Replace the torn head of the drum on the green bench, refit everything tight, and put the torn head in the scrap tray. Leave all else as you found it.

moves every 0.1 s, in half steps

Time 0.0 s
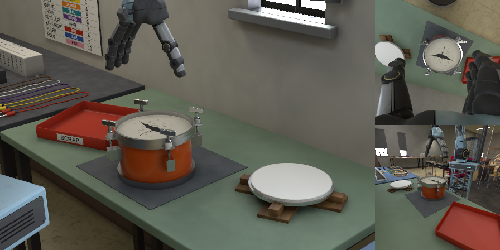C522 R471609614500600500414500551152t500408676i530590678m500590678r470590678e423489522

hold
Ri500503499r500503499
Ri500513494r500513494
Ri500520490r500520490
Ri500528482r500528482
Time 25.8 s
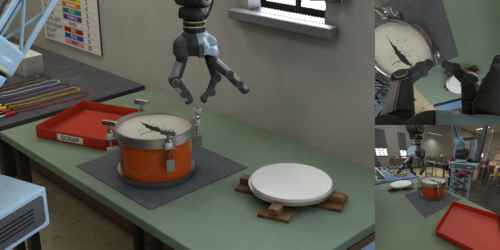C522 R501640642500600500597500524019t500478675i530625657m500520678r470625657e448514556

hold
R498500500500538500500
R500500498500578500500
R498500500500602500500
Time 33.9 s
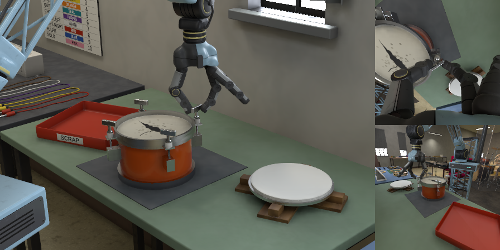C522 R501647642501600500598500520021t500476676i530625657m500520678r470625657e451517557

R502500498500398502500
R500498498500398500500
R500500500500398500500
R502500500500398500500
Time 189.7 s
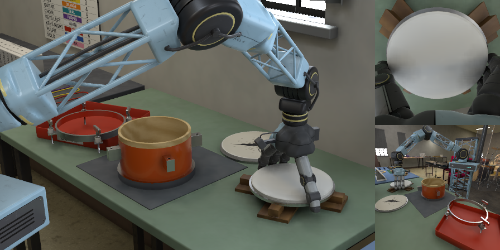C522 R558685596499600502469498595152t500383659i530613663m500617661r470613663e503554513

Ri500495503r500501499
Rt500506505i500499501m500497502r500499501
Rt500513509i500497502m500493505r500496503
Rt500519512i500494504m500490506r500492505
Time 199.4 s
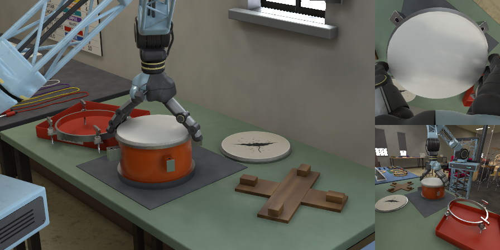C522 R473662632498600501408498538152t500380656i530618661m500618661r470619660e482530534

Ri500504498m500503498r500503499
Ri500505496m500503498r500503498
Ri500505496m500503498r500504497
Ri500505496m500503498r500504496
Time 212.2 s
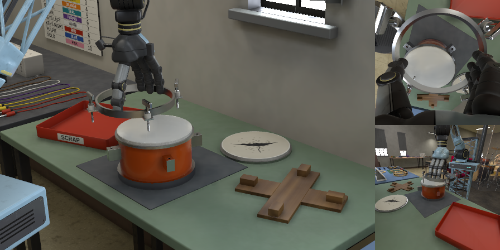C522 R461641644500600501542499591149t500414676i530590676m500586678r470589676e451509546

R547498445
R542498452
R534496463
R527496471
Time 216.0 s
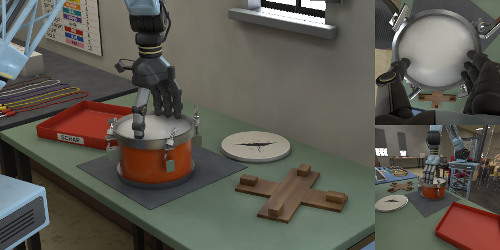C522 R473652632500600501542499591130t500423678i530575679m500576679r470575679e457511541

R500500500m500504499
R500498500500500500500t500490496
R500494498t500494498m500503499
R500486500t500498499
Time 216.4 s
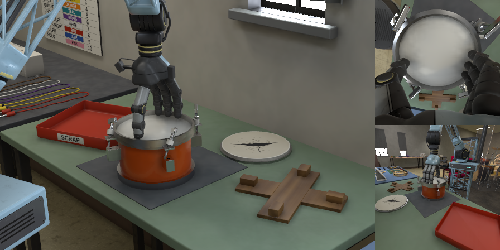C522 R473652631500600500542500591138t500418675i530579678m500579679r470579678e457511541

R500476500
R500462500t500500501
R500448500e490482479
R500446500e490482477
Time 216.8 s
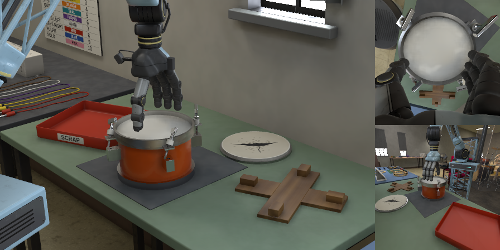C522 R473645631500600500542500591139t500418676i530580678m500580678r470579678e455508539

R500450502
R500462500
R498476502
R500488500
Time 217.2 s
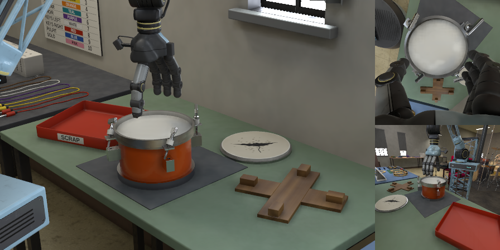C522 R473637632500600500542500591139t500418676i530580678m500580678r470580678e453505536

hold
R500498500
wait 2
Ri500503499r500503499
Rt500497500i500515496m500503500r500515496
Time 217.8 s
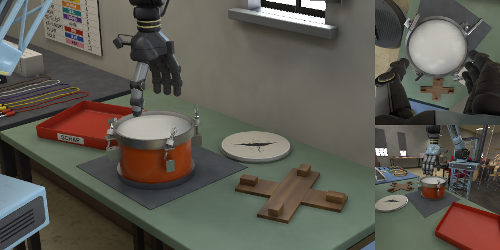C522 R473636632500600500542500591139t500418676i530581678m500580678r470581678e452505535

Rt500493500i500528490m500507500r500525491
Rt500492500i500536484m500509500r500535484
Rt500492500i500527485m500507500r500528485
Ri500515490
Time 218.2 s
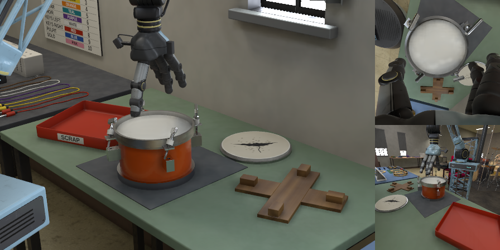C522 R473636632500600500542500591152t500409676i530616664m500589678r470614665e452505535

Ri500509493r500507495
Rr500505496
Rr500504497
R502500498500490500500t500504500m500497500r500504497
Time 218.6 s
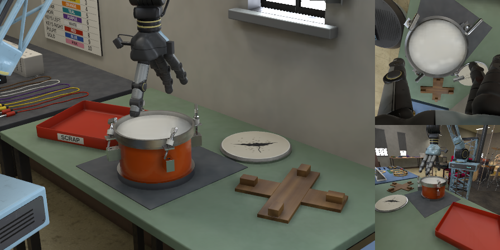C522 R473636632500600500542500591152t500407676i530625657m500590678r470623658e452505535

R507500493500476500500t500508500m500493500
R513502483500452500500t500510500m500490500
R522502476500428500500t500510499m500490500
R525504471498410500500t500509499m500490500e544516461
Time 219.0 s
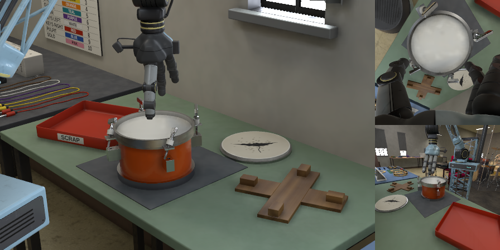C522 R476636628500600500505500600136t500419677i530625657m500578679r470625657e456506532

R527504469498406500500t500508499m500490499e549520458
R525504469500406500500t500507499m500490499e549520456
R525502469500406500500t500506500m500490500e545518455
R525504469500406500500t500507500m500490500e547522457
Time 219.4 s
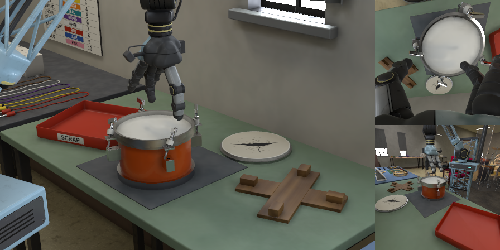C522 R480637623500600500449500586118t500426676i530625657m500568678r470625657e465510523

R527504469498406500500t500507500m500489500e547526457
R527504469500406500500t500508500m500488500e547528455
R525502469500406500500t500509500m500488500e547530455
R525504471500408500500t500509500m500488500e547534455
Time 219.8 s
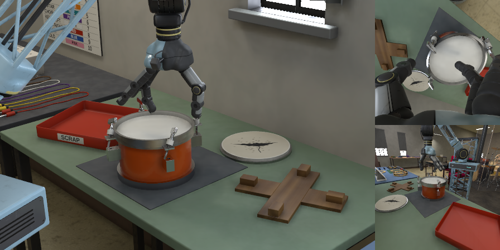C522 R486638616500600500404500529094t500435676i530625657m500552678r470625657e474515514

R524504473498414500500t500509500m500488500e543534459
R522504474498422500500t500509500m500488500e538532463
R515502481500442500500t500509500m500488500e527522473
R508502488500466500500t500509500m500488500e517514483
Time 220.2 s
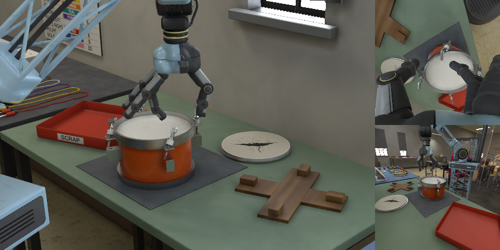C522 R489638611499600500402500481070t500445676i530625657m500538678r470625657e482521506

R504500497500486498500t500509500m500488500e507506493
Rt500510500m500488500
R500500500500500500500t500511500m500488500
Rt500512500m500495500
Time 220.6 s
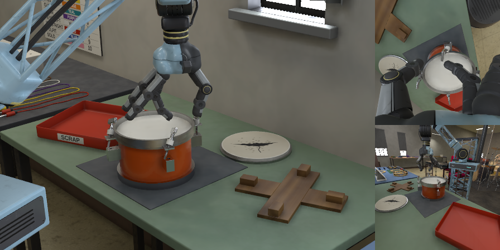C522 R490638611500600500403500478049t500454676i530625657m500526678r470625657e483522505

Rt500512500m500495500
Rt500512500m500497500
Rt500513500
Rt500513500
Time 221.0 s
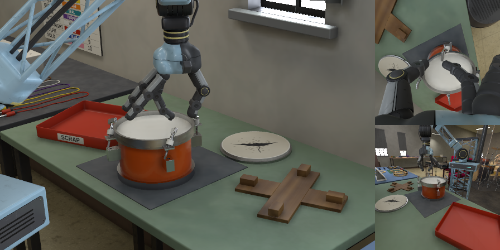C522 R490638611500600500402500478028t500469676i530625657m500521678r470625657e483522505

Rt500505498i500499501m500492497r500499501
Rt500502500i500500499m500499500r500500501
Rt500503500m500501501
Rt500505499i500499500m500496499r500499501
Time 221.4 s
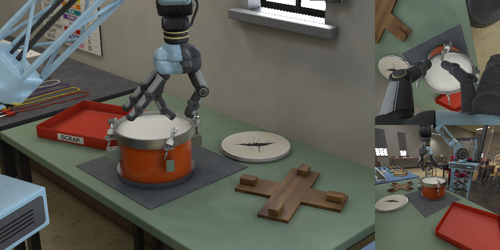C522 R490638611500600500402500478021t500474676i530621660m500519678r470624657e483522505

Rt500501500i500503498m500502500r500499500
Rt500502500m500502500r500501499
Rr500503497
Rr500503497
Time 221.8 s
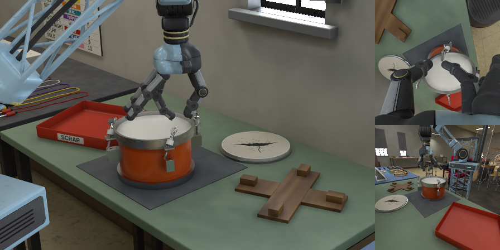C522 R490638611500600500402500478020t500476676i530624658m500520678r470622660e483522505

Rr500504496
hold
hold
R502502500492500510500
R502506502484502521500
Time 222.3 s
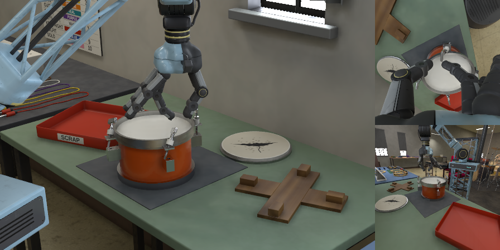C522 R490638611498600499402498478020t500477676i530625657m500520678r470622660e484523506

R503510504478504526500
R503510504478504526500
R501506504478502526500
R503508504477502529500
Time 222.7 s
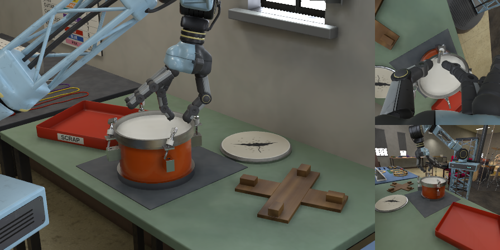C522 R490640611477596483405474482020t500477676i530625657m500520678r470622660e491534513

R503510504476504527500
R501510504478504524500
R498514500486502515500
R495518497
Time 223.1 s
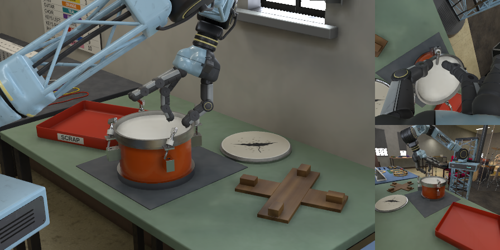C522 R490642612464589472409459488020t500477676i530625657m500520678r470622660e496544522

R492518491
R490518492500500500500
R493520493
R493518495
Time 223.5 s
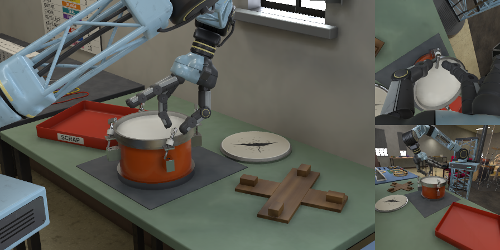C522 R488646610464589472410459488020t500477676i530625657m500520678r470622660e497545522

R493516495
R493516495
R495512495
hold
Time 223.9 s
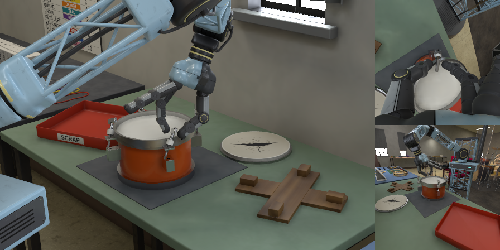C522 R487649609464589472410459488020t500477676i530625657m500520678r470622660e497546521

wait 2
Rt500503500m500497500r500503497
Rt500505500m500496500
Rm500496500
Rt500505500m500496500
Rt500505500m500496500
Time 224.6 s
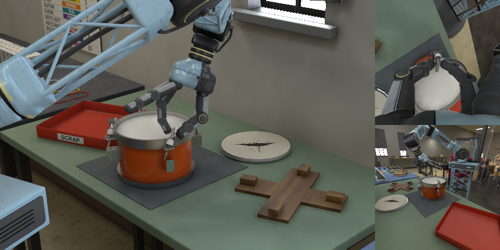C522 R487649609464589472409459488011t500482676i530625657m500516678r470621660e497546521

Rt500505500m500496500
Rt500505500m500496500
Rt500501499m500498499
Rt500504498i500497503m500492497r500502498
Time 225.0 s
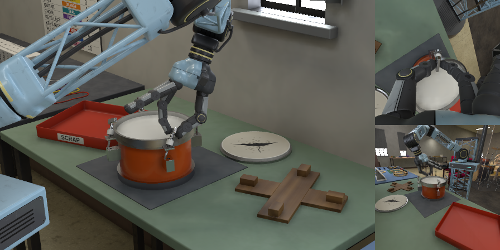C522 R487649609464589472409459488006t500485676i530625657m500514678r470621660e497546521

Rt500507496i500493506m500487494r500498502
Rt500509496m500486494r500494505
Ri500492506m500486494r500492506
Ri500492506r500492506
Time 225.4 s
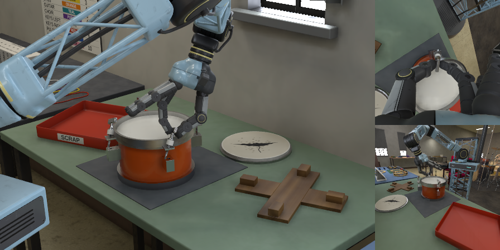C522 R487649609464589472410459488004t500486675i530619662m500513677r470617664e497546521

Ri500492506r500494505
Ri500492505r500494504
Ri500492505r500496502
Ri500492505r500498501
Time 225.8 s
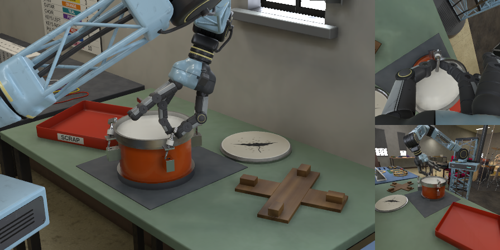C522 R487649609464589472410459488003t500486675i530608670m500513677r470606672e497546521

Ri500492505
R500498502i500492504
R501494504e504506499
R501492504502500498500e501500494
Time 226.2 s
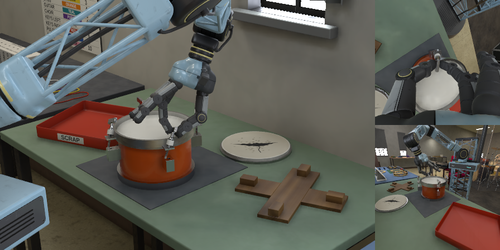C522 R487648609464589472410459488003t500486675i530598675m500513677r470603673e498546521

R500492498509500494500i500496501
R494492491516500489500
R494492487520500486500
R494492487522500486500
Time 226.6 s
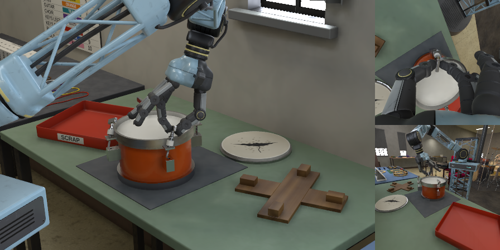C522 R487647609468592479408465486003t500486675i530595676m500513677r470603673e496541515

R494494489522500488500
R492494489522500488500
R492494489520500486500
R492496489520500486500
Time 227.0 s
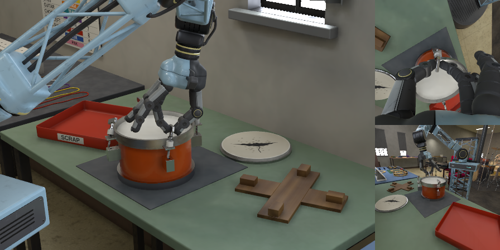C522 R485646607479597494404478481003t500486675i530594676m500513677r470603673e492533505

R492496487520500488500
R494496487522500488500
R494496487520500486500
R492496489520500486500
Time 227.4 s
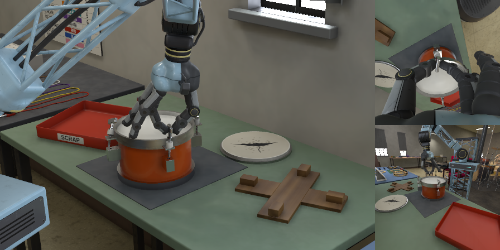C522 R484646605488599508403490478003t500486675i530594676m500513677r470603673e487526495

R492500489520500486500
R494500489518500489500e480478459
R495498493513500494500e491490471
Re497498486
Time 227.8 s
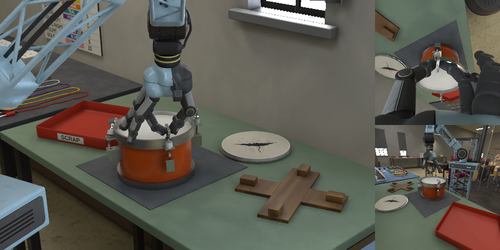C522 R483645603496598519402500478003t500486675i530594676m500513677r470603673e483521488

hold
hold
R501504496
R501506494t500507498m500489496
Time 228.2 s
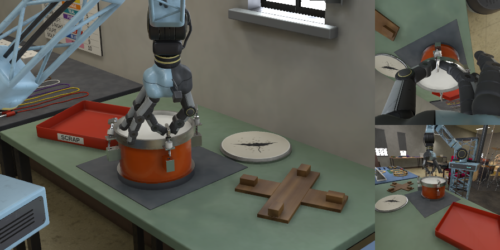C522 R483646603496598520402500478003t500486675i530594676m500513677r470603673e483521488

R501506492t500505498m500491496
R501504494m500492497
R502504498t500504498m500493497
R498504502t500504499i500502500r500506496
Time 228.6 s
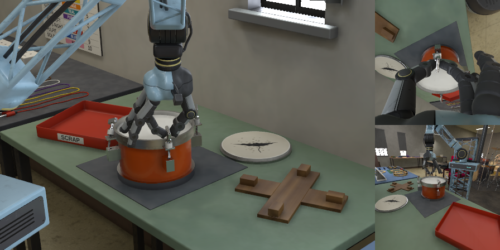C522 R483647602496598520402500478004t500486675i530594676m500513678r470603673e483522487

R497502507i500504499m500494498r500507496
R498502509t500503499i500504498r500507495
R499504508i500504498r500507495
R497502507i500504498
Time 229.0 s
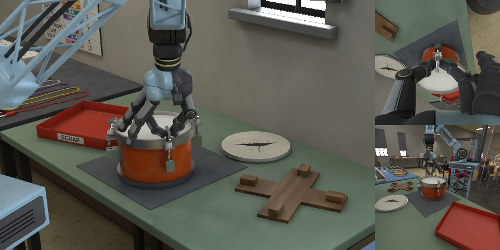C522 R483647603496598520402500478004t500485676i530598674m500513677r470609669e483522489

R498502509i500504498r500499500
R498502511i500503498m500495498
R499502506
R500502500i500502499r500496502
